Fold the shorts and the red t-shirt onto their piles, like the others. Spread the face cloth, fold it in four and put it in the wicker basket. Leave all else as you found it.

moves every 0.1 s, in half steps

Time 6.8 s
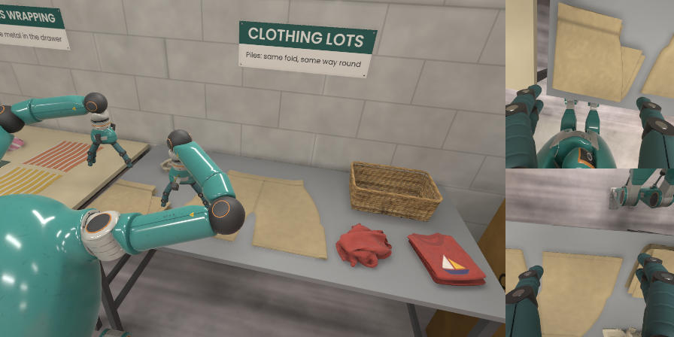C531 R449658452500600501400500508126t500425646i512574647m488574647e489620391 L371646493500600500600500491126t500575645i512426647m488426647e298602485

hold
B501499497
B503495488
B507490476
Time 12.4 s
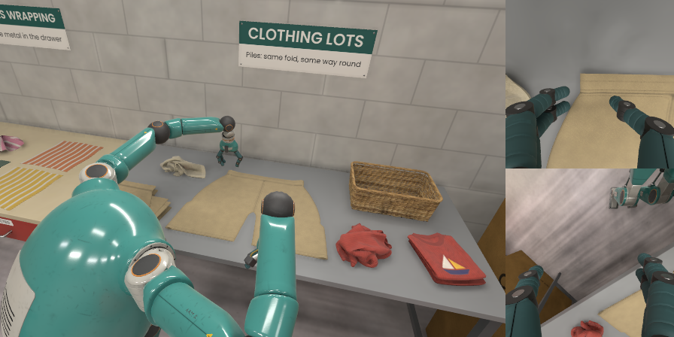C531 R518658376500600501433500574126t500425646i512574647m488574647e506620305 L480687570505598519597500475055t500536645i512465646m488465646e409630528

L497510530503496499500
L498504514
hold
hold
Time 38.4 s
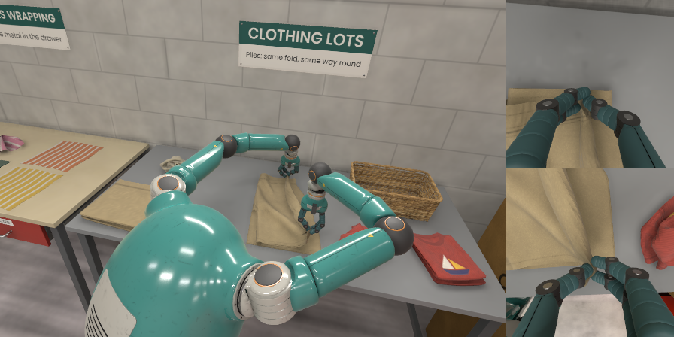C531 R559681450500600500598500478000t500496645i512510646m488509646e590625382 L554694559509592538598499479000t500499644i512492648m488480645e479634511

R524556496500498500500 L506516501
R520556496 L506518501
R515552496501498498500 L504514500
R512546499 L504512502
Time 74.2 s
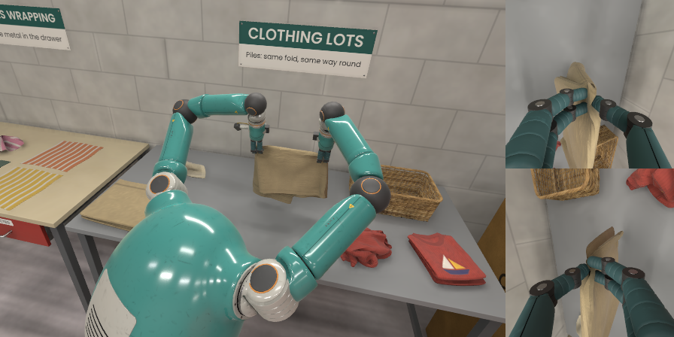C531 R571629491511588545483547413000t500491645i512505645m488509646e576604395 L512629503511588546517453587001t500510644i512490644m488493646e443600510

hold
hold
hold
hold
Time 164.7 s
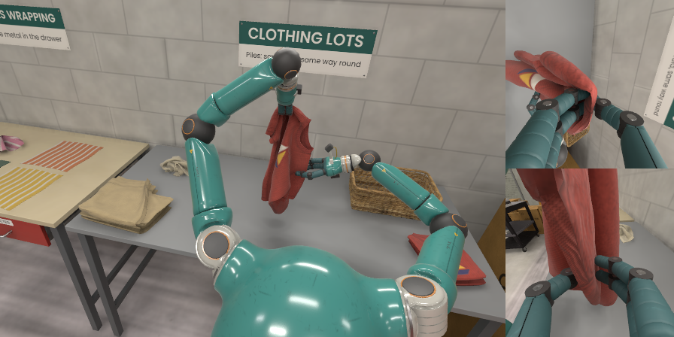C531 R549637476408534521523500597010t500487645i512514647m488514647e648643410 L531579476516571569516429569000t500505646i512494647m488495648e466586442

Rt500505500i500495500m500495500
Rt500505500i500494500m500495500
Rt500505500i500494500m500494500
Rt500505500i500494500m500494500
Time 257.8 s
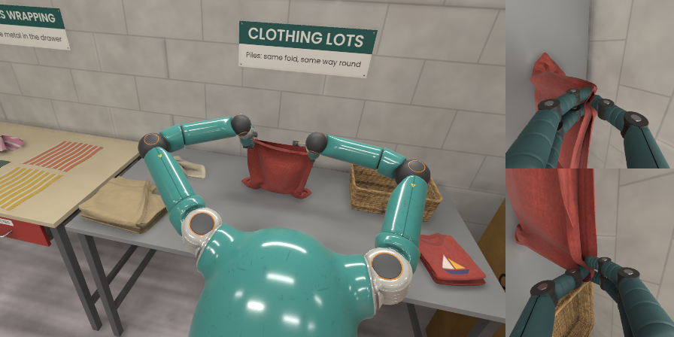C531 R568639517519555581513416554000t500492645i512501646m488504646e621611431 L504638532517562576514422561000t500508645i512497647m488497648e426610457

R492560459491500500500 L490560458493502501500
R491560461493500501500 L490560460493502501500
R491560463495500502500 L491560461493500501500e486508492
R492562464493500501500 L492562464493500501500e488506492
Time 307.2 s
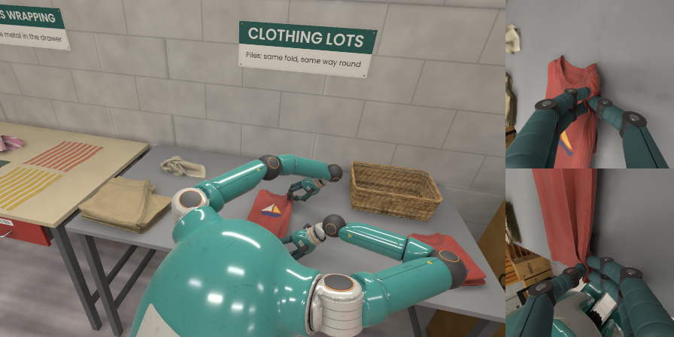C531 R532698433435574517572567481000t500488646i512504646m488504647e628646376 L553697516441575528577563492000t500506645i512493647m488493647e519636476

R500500500e500502500
hold
L500500500
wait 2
R500500500
hold
Rt500528484 Lt500475485
Rt500521488i500488493m500487492 Lt500483489i500514492m500514492
Rt500503496i500505499m500504498 Lt500502497i500497498m500497498
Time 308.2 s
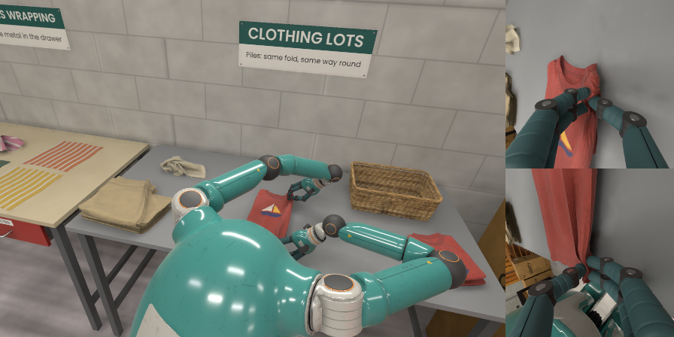C531 R532698433435574517572567481000t500487646i512504646m488504647e628646376 L553698516441575529577564492000t500506645i512493647m488493647e519636476

Rt500489499i500519501m500518500 Lt500517500i500484500m500485500
Rt500486500i500521501m500521501 Lt500520501i500481500m500482500
Rt500484501i500520501m500520501 Lt500520502i500482501m500483501
Rt500493501i500509500m500509500 Lt500508501i500492500m500492500
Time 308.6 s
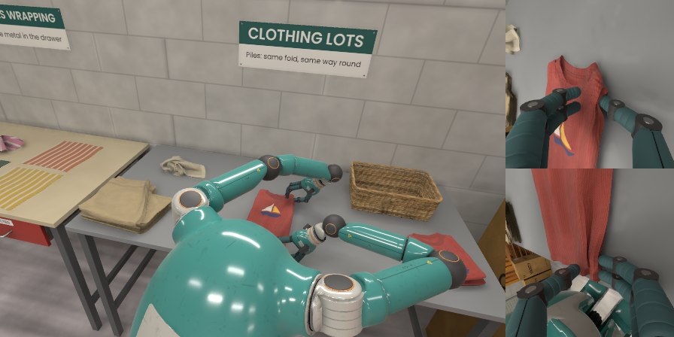C531 R532698433435574517572567481029t500476645i512523647m488522647e628647376 L553698516441575529577564492029t500524645i512477646m488478646e519636476

Rt500498500i500502500 Li500498500
Rt500501500m500499500
Lt500499500
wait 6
R508500497499500497500 L508500497500500496500
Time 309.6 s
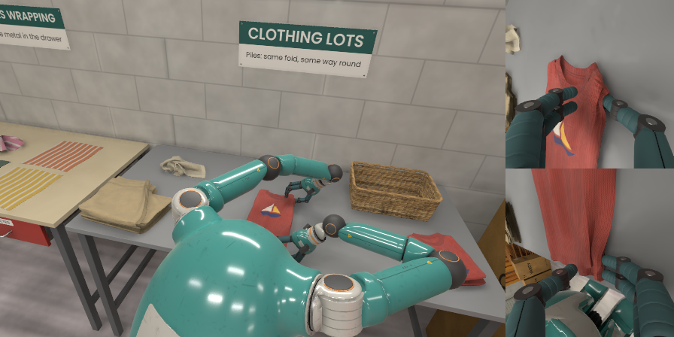C531 R533698433435575517572567481033t500474646i512525647m488525647e628647376 L553698516441575529577563492034t500526646i512475646m488475646e519636476

R517498497499498493500 L517500497500500491500
R520498496498498490500 L520498496499500488500
R520498496498498490500 L518500495499502488500
R520500496497498492500 L518500495499502488500
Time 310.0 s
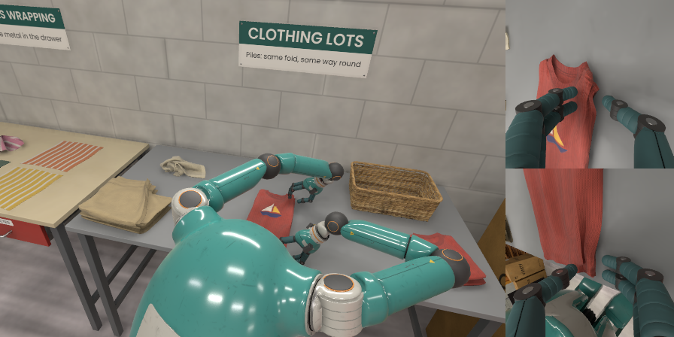C531 R537697432440579515577561481033t500474646i512525647m488525647e628644375 L558698515448580528582557491034t500526646i512475646m488475646e519634476

R519500498497500492500 L518500495498500490500
R512500499498500495500
L503500499
hold
hold
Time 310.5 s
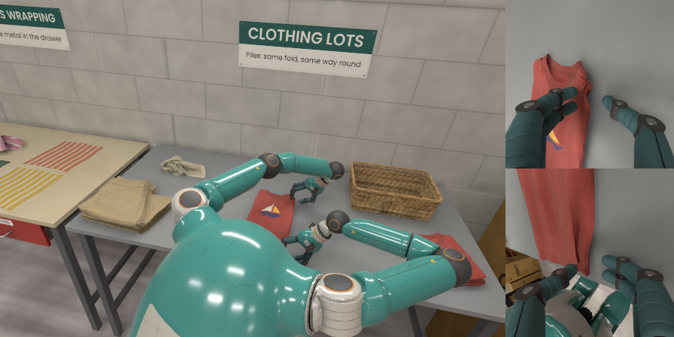C531 R539697432443581514578559481033t500474646i512525647m488525647e628643375 L560698515450582528584554491034t500526646i512475646m488475646e519634476

R505484498498502495500t500492500i500508500m500508500 L503484497499498493500t500508500i500492500m500492500
R510464498494506489500t500489500i500511500m500511500 L505464494499496484500t500511500i500489500m500489500
R515448500490510484500 L505446489496494476500
R517440501487514481500 L504440486494490471500
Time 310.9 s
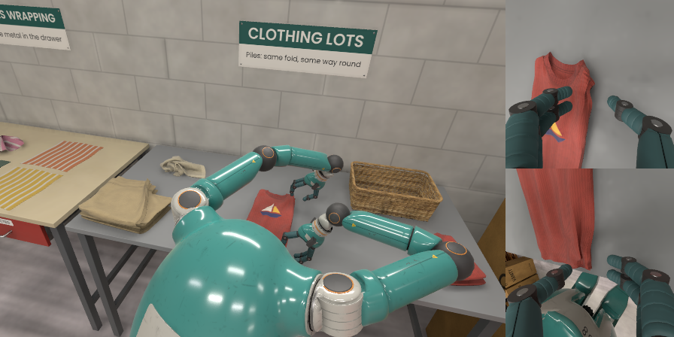C531 R541691431449585512582552475051t500465646i512533647m488533647e628636376 L561691513459588525589544492051t500535646i512467647m488467646e514626480

R514446502485518480500 L500446487492486470500
R510458502486520483500 L493458486493484473500
R507470508486524487500e483456519 L484468486495478478500
R506476516488528492500e484464517 L474476486495472482500
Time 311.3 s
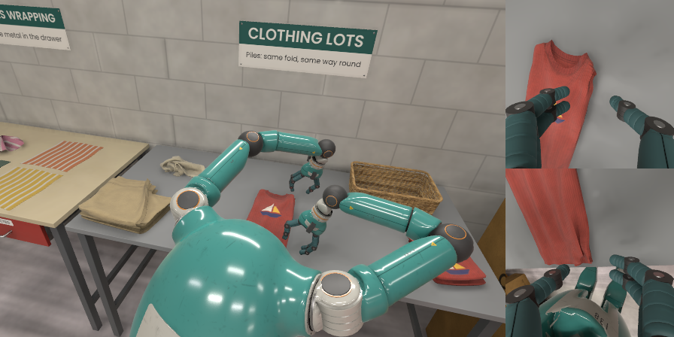C531 R544681432462592510582538457055t500463646i512535647m488535647e624625380 L560681510475595517597525503055t500537646i512465646m488464646e501617486

R505480522487530494500e485472518 L462480487494470484500
R505482527487530494500 L450482488494468484500
R505482533489530495500 L442480487494468484500
R505486537489530495500 L436484486494470484500
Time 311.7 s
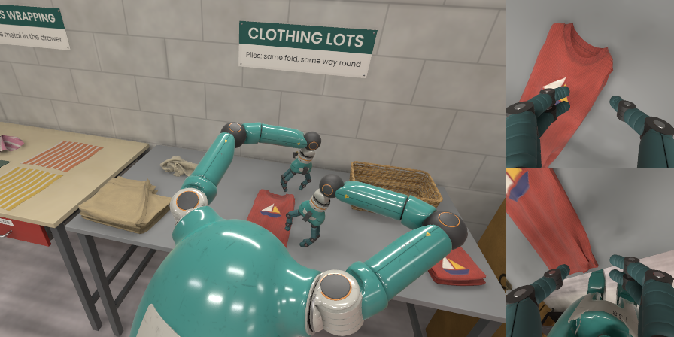C531 R545677438468594509571530436055t500463646i512535647m488535647e621620384 L550677507484598508596514525055t500537646i512464646m488464646e485612492

R506488540487530494500 L435488488494470484500
R505490542487530494500 L436492486493468486500
R505492542489530495500 L439492485495468487500
R503494541489530495500 L443494485495470487500e418492502
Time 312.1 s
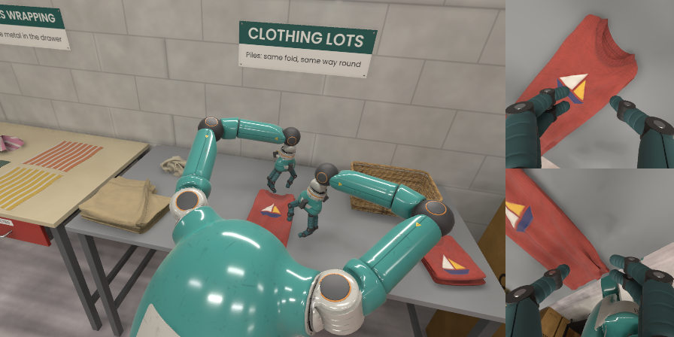C531 R547674447474596507555521419055t500463646i512535647m488535647e616617391 L536675504494600502588504547055t500537646i512464646m488464646e465610495

R502498538489532495500 L453496483494470489500e427492497
R502500538491532496500 L460500482495468491500
R500502539493532497500 L465502480494468493500
R495500540493534497500 L466502478496468494500
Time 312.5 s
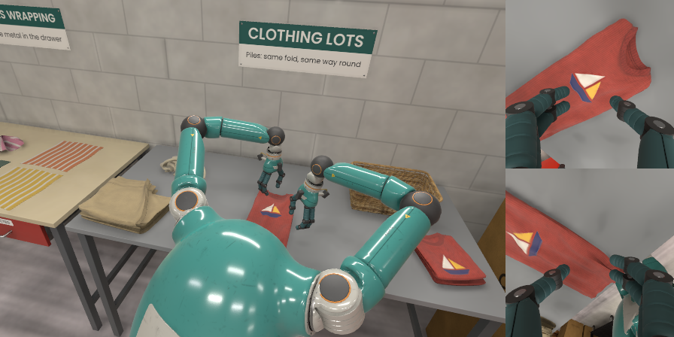C531 R547674456478597506534513407055t500463646i512535647m488535647e610615397 L527674499502600498575499567055t500537646i512464646m488464646e451609495

R491502540493534497500 L466502478496468494500
R487504543495534496500 L468502479495468496500
R486504544495534496500 L469504477495468496500
R484506545493534497500 L470506475495468496500
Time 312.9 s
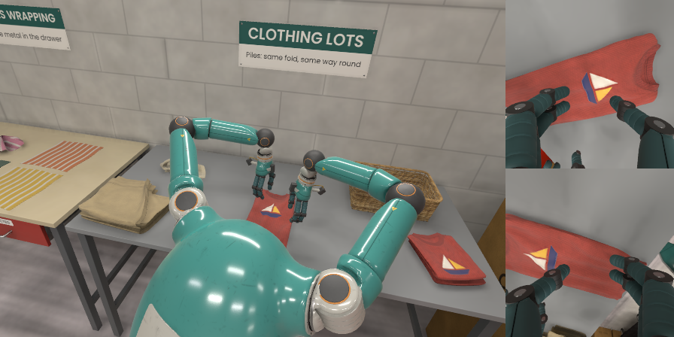C531 R545675465482598506509507401055t500463646i512535647m488535647e603613405 L519675494507600497556499583055t500537646i512464646m488464646e441610493

R481508546493534497500e456494533 L472508474495468496500
R479508545495532498500e455494532 L474508475495470496500
R482508540495530498500 L478508477495472496500
R486508535495526498500 L485508480498476495500
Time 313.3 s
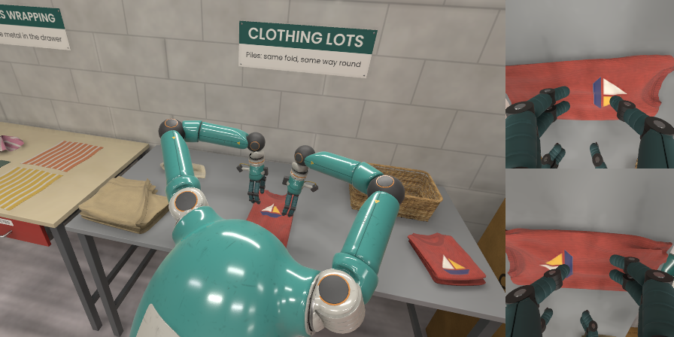C531 R540676475485599504484502401055t500463646i512535647m488535647e593613412 L514677489512599496535500594055t500537646i512464646m488464646e433611491

R489508528496518498500 L489508486499482497500
R491506520498512499500 L492506490498488499500
hold
R498502504500502500500
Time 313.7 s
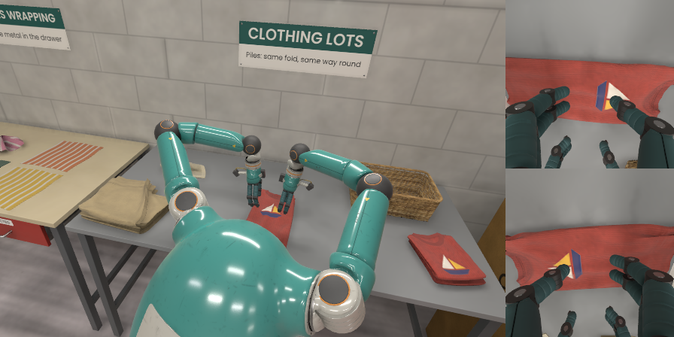C531 R539678479486599503474500403055t500463646i512535647m488535647e588614415 L512678486513599496526500597055t500537646i512464646m488464646e430612490

R500500500 L500500500
hold
R500502500 L500502500
R500512500 L500512500
R503524499 L501524498
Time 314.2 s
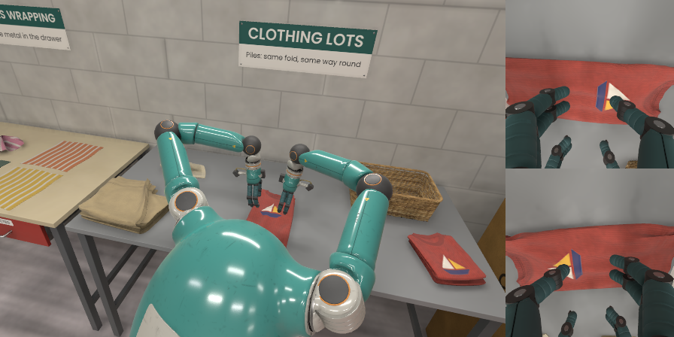C531 R539679479486599504474500403055t500463646i512535647m488535647e588615416 L512679486513599496526500597055t500537646i512464646m488464646e430613490

R503540497 L501540498e505504504
R504550495 L503550497e508504506
R503554497 L503554497e514508508
R503554497 L503554497
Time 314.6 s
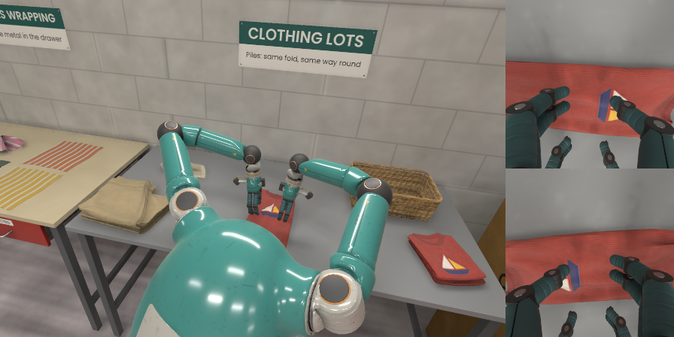C531 R539689479486599504474500403055t500463646i512535647m488535647e590619416 L513689486513599496526500597055t500537646i512464646m488464646e432614492

R502548496500502500500 L501548498
R502540496 L501540498
R503530497 L501528498
R503520499 L501520498501502498500
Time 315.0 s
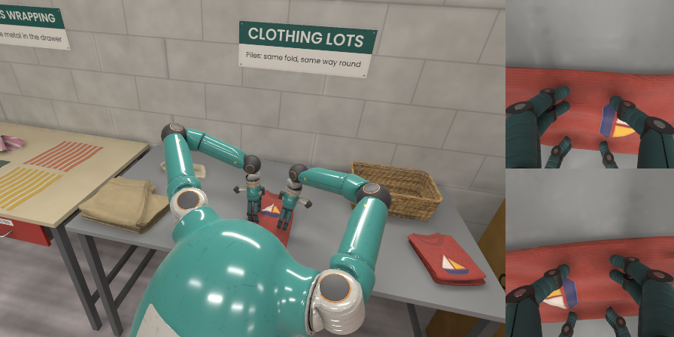C531 R540698478486599504473500404055t500463646i512535647m488535647e591624417 L513698486513599496526500597055t500537646i512464646m488464646e435616494

R500510500 L500512500
hold
hold
hold
R500502500 L500500500
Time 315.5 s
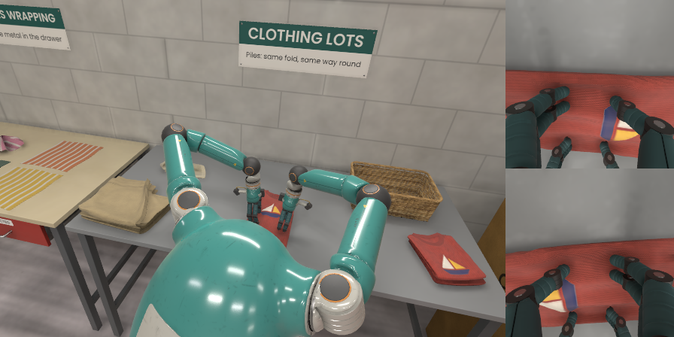C531 R540699478486599504473500404055t500463646i512535647m488535647e591625417 L513700486514599496527500596055t500537646i512464646m488464646e435617494

R498504499 L500502500
R498506499 L500504500
R498508499 L500506500
R500508500 L502506501
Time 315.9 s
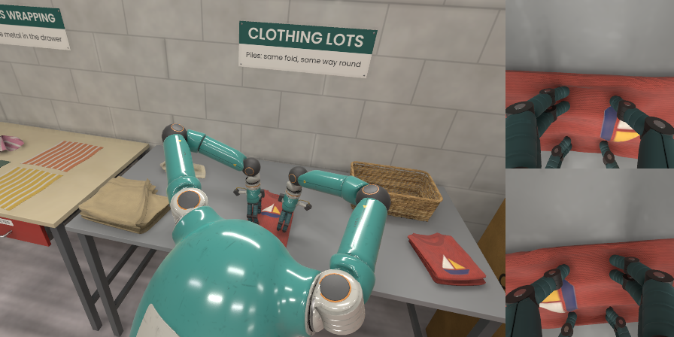C531 R540700478486599504473500404055t500463645i512535646m488535647e591625417 L513700485514599496527500596055t500537646i512464646m488464646e435617494

R500508500 L502506501
L500506500
hold
Ri500501501 L500506500
hold
L500504500i500500501
Ri500502501
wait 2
Rt500505500i500496501m500495500 Lt500495499i500505500m500505500
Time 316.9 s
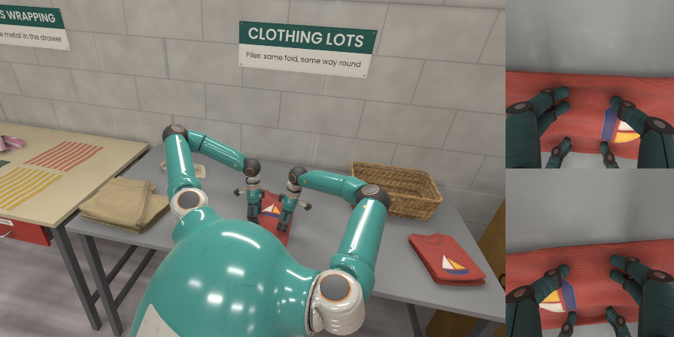C531 R540700478486599503473500404055t500463645i512535646m488535647e591625418 L513701485514599496527500596055t500537646i512465646m488464646e435617494

Ri500495500 Lt500495500
Rt500505500m500495500 L500506500t500495500
R499506502t500505500i500495500m500495500 Lt500495500i500505500m500505500
Rt500505500m500495500 Lt500495500m500505500
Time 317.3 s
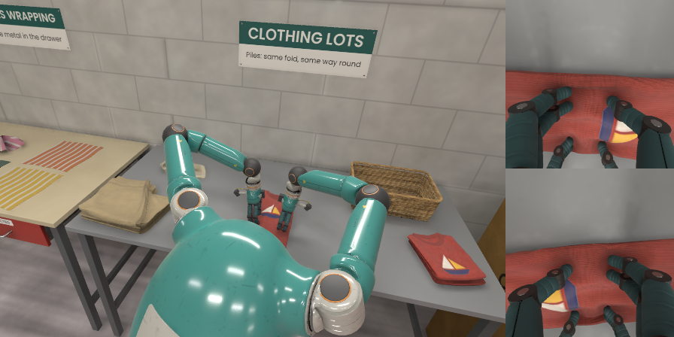C531 R540700478486599503473500404045t500468646i512532646m488530647e591625418 L513701485514599496527500596045t500531645i512468646m488470646e435617494

Rt500505500i500496501m500495500 L499506502500500500500t500495500i500504500m500505500
Rt500505500i500496501m500495500 Lt500495500i500504500m500505500
R502508501t500505500i500496501m500495500 Lt500495500m500505500
Rt500505500i500495500m500495500 Lt500495500i500504501m500505500
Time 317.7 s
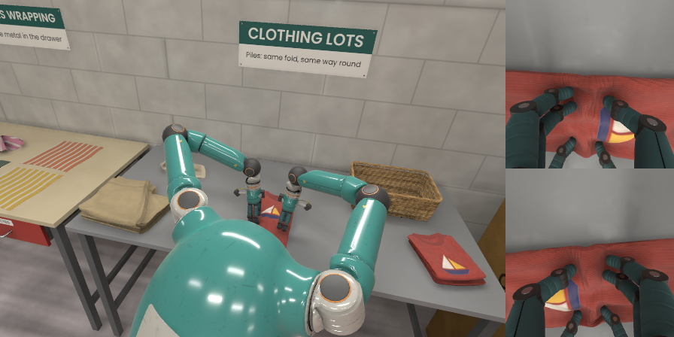C531 R540700478486599503473500404036t500473646i512529647m488524647e591625418 L513701485514599496527500596036t500526645i512471646m488475646e435617494

R502508501t500505500i500495500m500495500 Lt500495500i500504501m500505500
Rt500505500i500495500m500495500 Lt500495500i500504501m500505500
R502506501t500505500i500495500m500494500 Lt500495500i500504500m500505500
Rt500505500m500494500 Lt500495500i500505500m500505500
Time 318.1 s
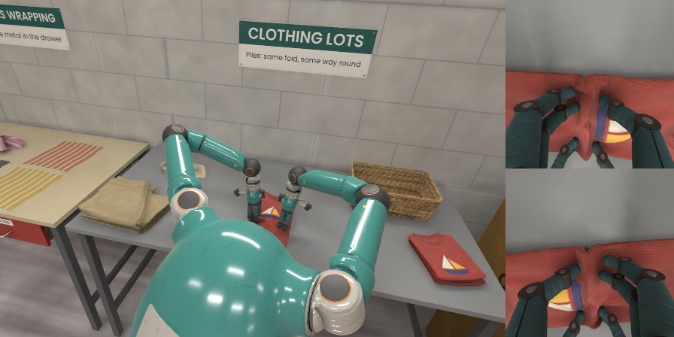C531 R540700478486599503473500404026t500479646i512525646m488519647e591625418 L513701485514599496527500596026t500521646i512474646m488480647e435617494

Rt500505500i500496501m500494500 Lt500495500m500505500
R500508500t500505500i500496501m500494500 Lt500495500i500504501m500505500
Rt500505500i500496501m500494500 L500506500t500495500i500504501m500505500
Rt500505500i500495500m500494500 Lt500495500i500504501m500505500
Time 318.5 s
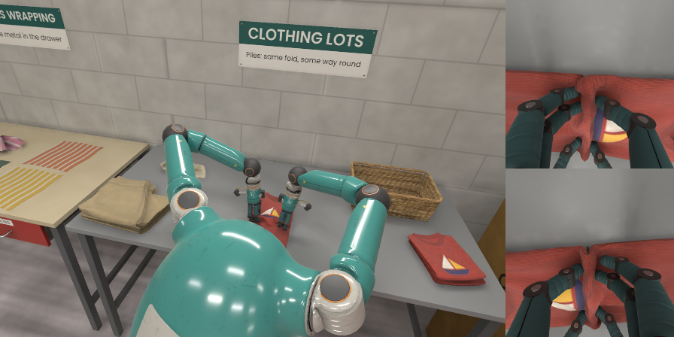C531 R540700478486599504473500404016t500484646i512522647m488513647e591625417 L513701485514599496527500596017t500516646i512478646m488485647e435617494

R501506503t500505500i500495500m500494500 Lt500495500i500504500m500505500
Rt500506500i500495500m500493499 Lt500495500i500505500m500506500
R502508501t500506499i500495500m500493499 Lt500494500m500506500
Rt500506499i500496500m500493499 Lt500494499i500504500m500506499
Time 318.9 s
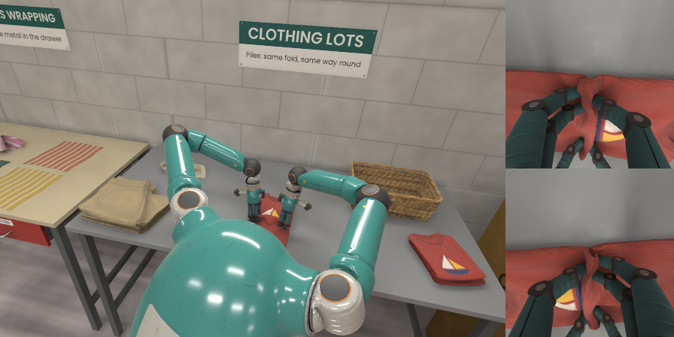C531 R540700478486599504473500404008t500488646i512517646m488509648e591625418 L513701485514599496527500596009t500511646i512482646m488489648e435617494

Rt500501499i500496500m500493499 Lt500494499i500504500m500507499
Ri500496500m500497498 Lt500499499m500508499
Ri500496500m500497498 Lt500499499i500504500m500503499
Ri500496500
Rt500501500i500496500 Li500504500
Ri500496500m500498499 Li500504500
Ri500501500 Li500499500m500504499
Rt500511496i500493498m500490496 Lt500488495i500506498m500511496
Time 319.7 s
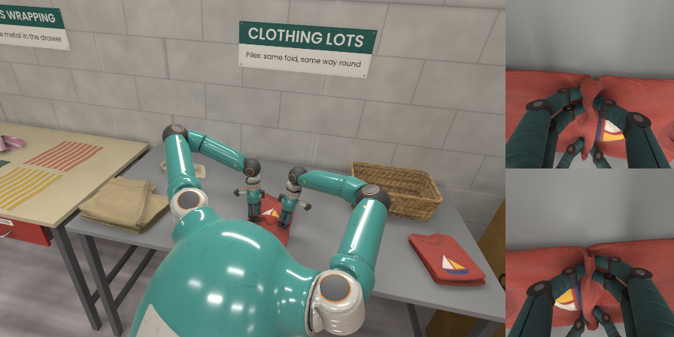C531 R540700478486599504473500404007t500487646i512513646m488508647e591625417 L513701485514599496527500596007t500512646i512485646m488490648e435617494

R501506503t500521490i500486494m500483492 Lt500479489i500514494m500518491
Rt500527485i500480491m500477488 Lt500473484i500519492m500523488
R500506500 Lt500475485
R500508500 L500506500
Ri500484493
hold
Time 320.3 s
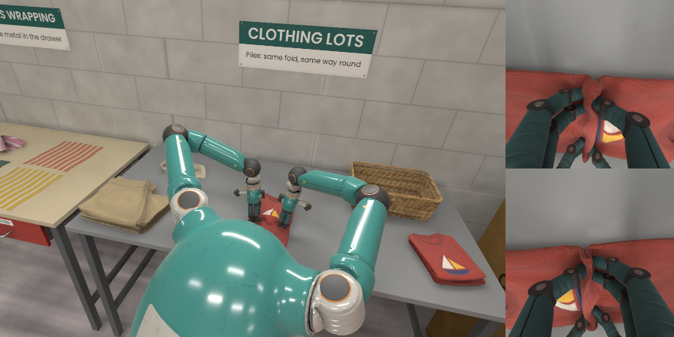C531 R540700478486599504473500404002t500490645i512510645m488508647e591625418 L514701485514599496527500596002t500509645i512488645m488492647e435617494

hold
L500508500
hold
L500506500
hold
R500508500
Rt500524486
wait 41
R502494501 L497492501
R503478499 L497474501
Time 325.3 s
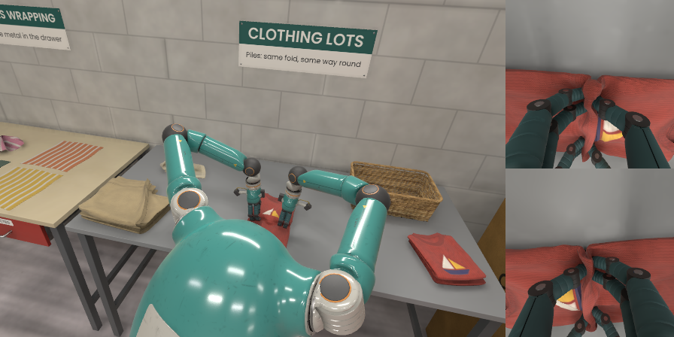C531 R540699478486599504473500404002t500490645i512510645m488508647e591625417 L513700486514599496527500596002t500509645i512489645m488492647e435617494

R502456501 L498454499
R502440501 L500438500
R502434501501500498500 L500434500499500502500
R502434501 L500434500
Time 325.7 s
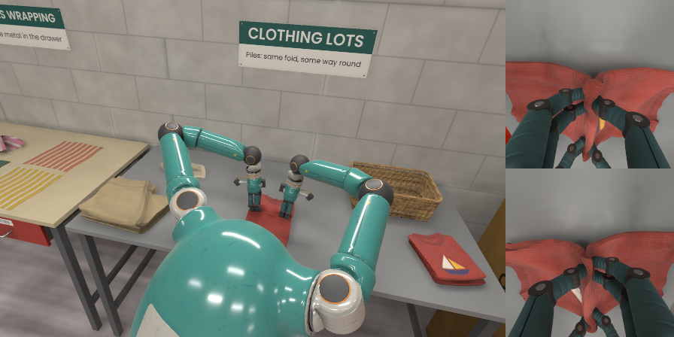C531 R540686478487599504473500404002t500490645i512510645m488508647e591619416 L513686485513599496527500596002t500509645i512489645m488492647e432615492

R502434501 L500432500
R502432501 L500430500
R503430499 L500430500e496478489
R502428501 L502428501e498476490
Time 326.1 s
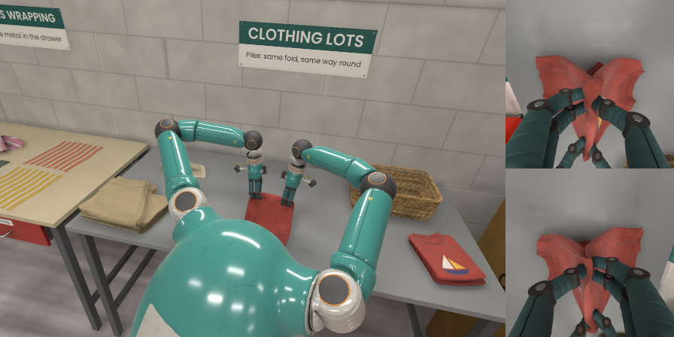C531 R540671478487599504473500404002t500490645i512509645m488508647e590612414 L513671485513599496527500596002t500509645i512489645m488492647e430611490

R502428501 L502428501e502480492
R502430501 L502432501e503482493
R502436501 L501436498
R502440501 L503440499
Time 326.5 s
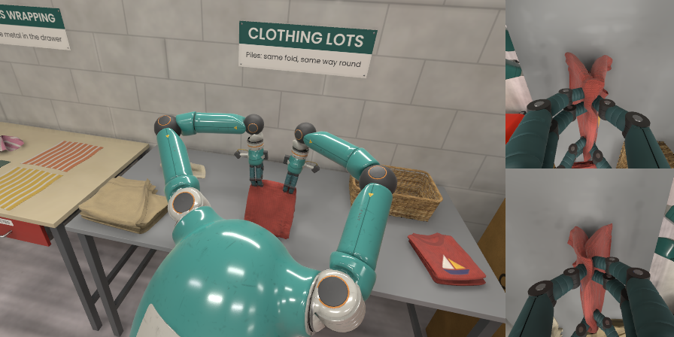C531 R541656478487599504473500404002t500490645i512509645m488508647e587606412 L513656485513599496527500596002t500509645i512489645m488492647e431607488

R507444499501498498500 L507446499500498500500
R516450499503496499500 L514448498503496499500e519488502
R529452500504496500500 L528452497504494500500e532486506
R544454500504496500500 L544454496504494500500
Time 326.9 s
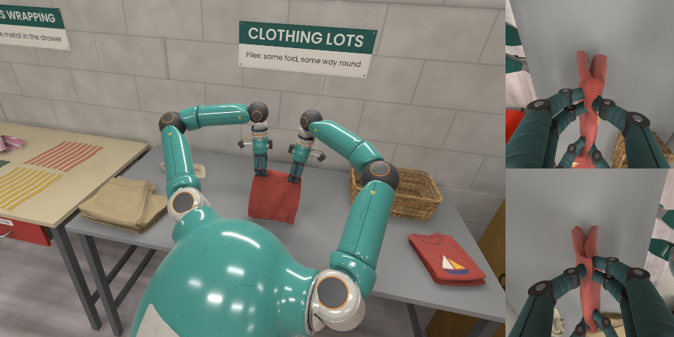C531 R545645478487599506476503403001t500490645i512509645m488508647e587601410 L518645485514599498524498597002t500509645i512489645m488492647e435604489

R558456498505496498500 L558456493505494498500
R567460498505494498500 L566460491507496499500
R572464497505494498500 L569466490507496499500
R572472496505494498500 L570472490505494498500
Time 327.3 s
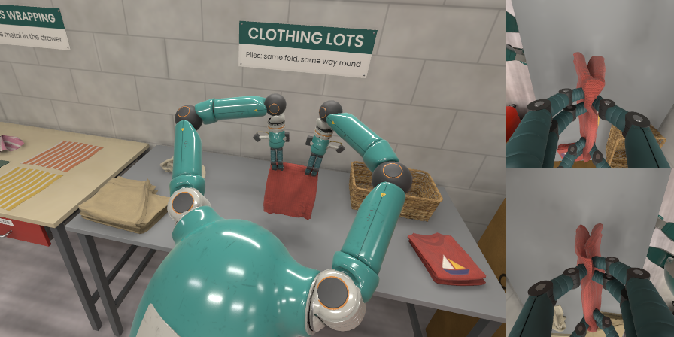C531 R560636477488599509480507402001t500490645i512509645m488508647e592599405 L532636483514599503521494598002t500509645i512489645m488492647e450597489

R568482496505496498500 L568480491505494498500
R565490497505496498500 L566488491505494498500e561476486
R563492496504496500500 L563492492505496498500
R562494495504496500500 L561494491505496498500
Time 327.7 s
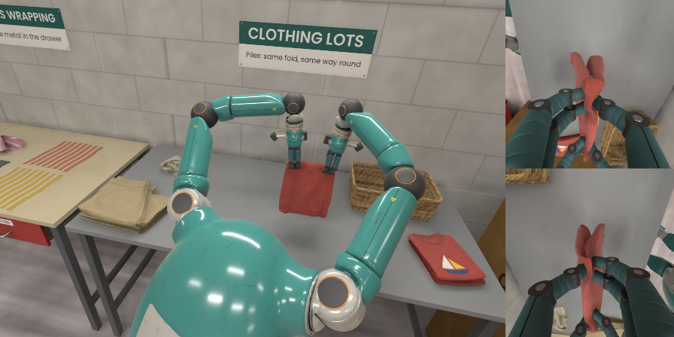C531 R574633476488598513483511402001t500490645i512509645m488508647e598599401 L547633481515599507517490598002t500509645i512489645m488492647e464593486

R562496495505496498500 L561496491507496499500
R562498495505494498500 L561496491507496499500
R562496493507494499500 L561496491505496498500
R564496494 L563498492505494498500
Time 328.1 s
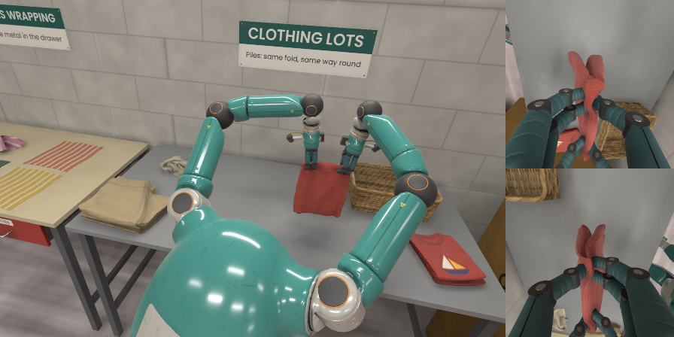C531 R588633475488598517487515402001t500490645i512509645m488507647e603601396 L560633479515598512513486598002t500509645i512489645m488492647e477591483

R566498495504496500500e516502483 L565498492507494499500
R566498495504496500500 L566498491507496499500
R566496495507496499500 L566496491505496498500
R566498495505496498500 L566498491505496498500
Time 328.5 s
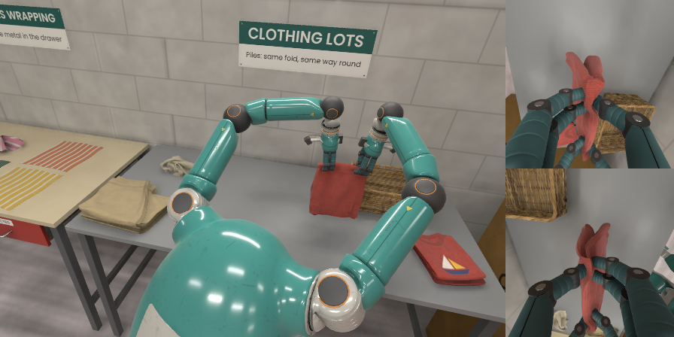C531 R603632474488597520490519402001t500490645i512509645m488507647e607602393 L575632477515597516510482598002t500509645i512489645m488492647e492590477

R569498494505496498500 L567498489505496498500
R569500494505496498500 L569498490507496499500
R571500493507496499500 L570498490507496499500
R570498492506496501500 L569498490505496498500
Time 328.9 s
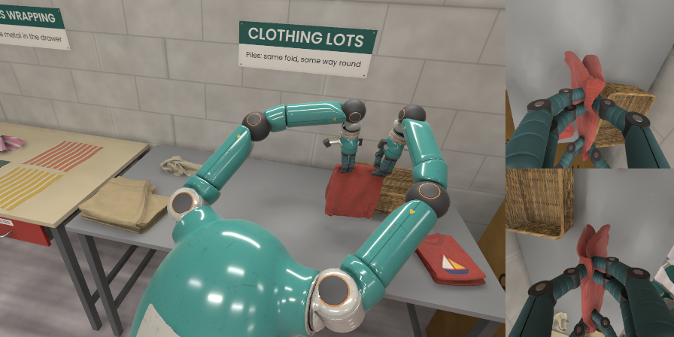C531 R618632473488596524493523403001t500490645i512509645m488507647e609604392 L590632475515597521507478597002t500509645i512489645m488492647e507593467

R562498493504496500500 L561498491505496498500
R550500496503496497500 L553500494504496500500
R538500498 L540500494504496500500
R528500497503498499500 L528500495m500521489
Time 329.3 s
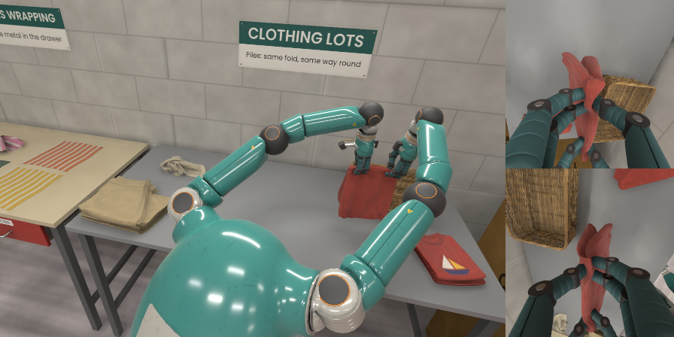C531 R629632472488596526496525403001t500490645i512509645m488507647e609606394 L601632473514596524504475597002t500509645i512489645m488492647e520598455

R513500500 L513498500
R504500500
L500498500501500498500
hold
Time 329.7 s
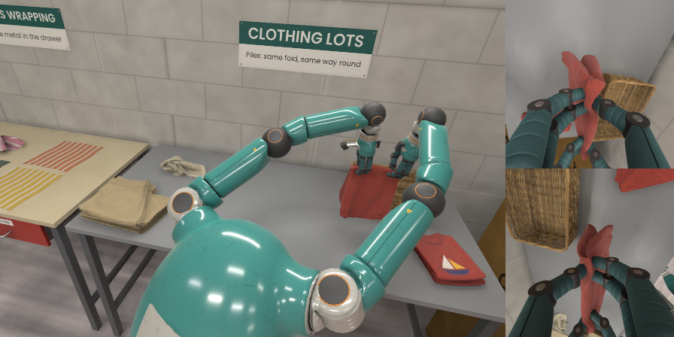C531 R630632472488596526496526404001t500490645i512509645m488507647e609606394 L602632473515596524504475597002t500509645i512489645m488492647e522599452

hold
L500500500
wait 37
B501499500
B502496501
